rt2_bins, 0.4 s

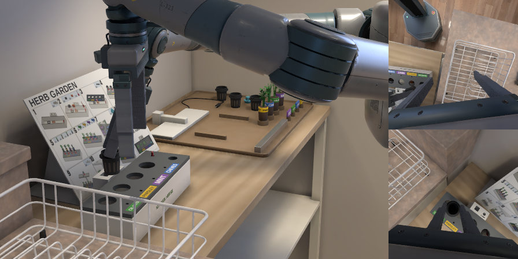R 726 137 205, 35 8 -93, 25 -97 1, 41. L 624 401 331, 0 0 -100, 0 100 0, 128. Base. Camera 440 1409 697, 7 -94 -33, -100 -7 -2

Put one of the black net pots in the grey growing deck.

0 130 137 96 128 128 128 180 128 128 128 128 128 128 0 128 128 128
